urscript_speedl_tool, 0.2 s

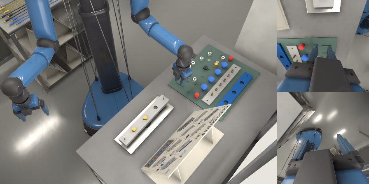R -500 974 516, 0 100 0, -96 0 -27, 94. L 181 1107 776, -1 100 0, -58 0 82, 32. Base. Camera 1207, -3 84 54, 100 4 0

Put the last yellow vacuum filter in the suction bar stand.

speedl(in_tool([0.000, 0.000, 0.000, 0.00, 0.00, 0.00]), a=5) # right
rq_move(0) # right
speedl(in_tool([-0.246, 0.019, 0.000, -0.02, -0.01, 0.15]), a=5) # left
rq_move(169) # left
set_base([0.000, 0.000, 0.00])
